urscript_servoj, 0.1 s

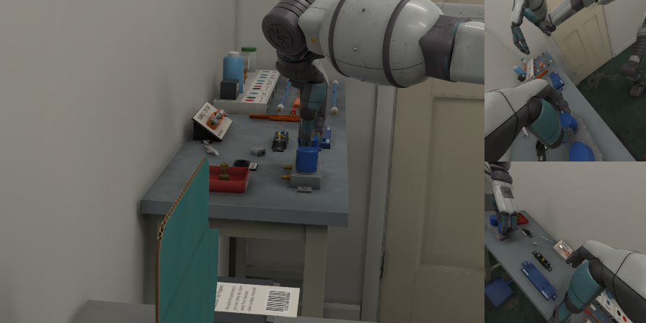R joints 112 69 -45 134 -105 98 -123, 594 -278 201, 0 0 -100, 100 0 0, 119, tips 21 -14 152, 30 130 154, 6 130 155. L joints 130 35 -89 86 125 -75 -65, 753 34 69, 1 0 -100, 38 93 0, 27, tips 22 -34 153, 34 -82 154, 9 -81 154. Torso joints 284. Base. Camera 1140 1418 418, -18 -95 -27, -98 18 3
servoj([1.9559, 1.1987, -0.7886, 2.3324, -1.8295, 1.7168, -2.1479]) # right
rq_move(0) # right
set_thumb([0.021, -0.014, 0.152]) # right
set_index([0.030, 0.130, 0.154]) # right
set_middle([0.006, 0.130, 0.155]) # right
servoj([2.2633, 0.6084, -1.5607, 1.5037, 2.1890, -1.3063, -1.1257]) # left
rq_move(198) # left
set_thumb([0.022, -0.034, 0.153]) # left
set_index([0.034, -0.082, 0.154]) # left
set_middle([0.009, -0.081, 0.154]) # left
set_torso([0.284])
set_base([0.000, 0.000, 0.0000])

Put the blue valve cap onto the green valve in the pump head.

servoj([1.9598, 1.1990, -0.7853, 2.3322, -1.8244, 1.7192, -2.1479]) # right
servoj([2.2531, 0.4887, -1.5428, 1.3492, 2.2473, -1.6059, -1.5043]) # left
rq_move(229) # left
set_thumb([0.026, -0.066, 0.142]) # left
set_index([0.031, -0.067, 0.149]) # left
set_middle([0.008, -0.066, 0.148]) # left
set_torso([0.282])
set_base([0.000, 0.000, 0.0004])
